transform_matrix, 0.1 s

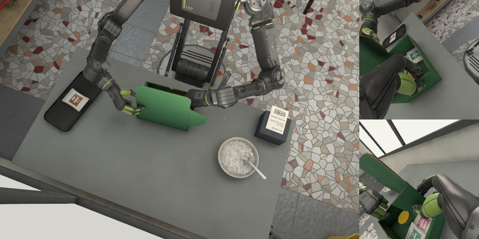R 571 -83 158, -31 85 -42, 94 34 0, 20, tips 15 32 122, 23 67 124, 6 67 123, -10 40 61, -21 40 55. L 461 112 78, 0 -1 -100, 1 100 -1, 4, tips 15 -36 124, 23 -56 126, 6 -55 125, -10 -43 56, -22 -42 51. Base. Camera 893 154 1134, -30 -7 -95, -34 94 4
right matrix: -0.146 0.940 -0.307 0.571 0.393 0.340 0.854 -0.083 0.908 0.004 -0.419 0.158; gripper: 0.020; thumb: 0.015 0.032 0.122; index: 0.023 0.067 0.124; middle: 0.006 0.067 0.123; ring: -0.010 0.040 0.061; little: -0.021 0.040 0.055
left matrix: -1.000 0.006 0.002 0.461 0.006 1.000 -0.005 0.112 -0.002 -0.005 -1.000 0.078; gripper: 0.004; thumb: 0.015 -0.036 0.124; index: 0.023 -0.056 0.126; middle: 0.006 -0.055 0.125; ring: -0.010 -0.043 0.056; little: -0.022 -0.042 0.051
base: 0.000 0.000 0.000

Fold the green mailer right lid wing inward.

right matrix: -0.144 0.940 -0.308 0.573 0.393 0.340 0.854 -0.075 0.908 0.002 -0.419 0.155; gripper: 0.002; thumb: 0.016 0.038 0.122; index: 0.023 0.063 0.124; middle: 0.006 0.062 0.123; ring: -0.010 0.041 0.060
left matrix: -1.000 0.009 0.003 0.462 0.009 1.000 -0.007 0.110 -0.003 -0.007 -1.000 0.078; gripper: 0.000; thumb: 0.016 -0.060 0.114; index: 0.021 -0.044 0.121; middle: 0.005 -0.046 0.119
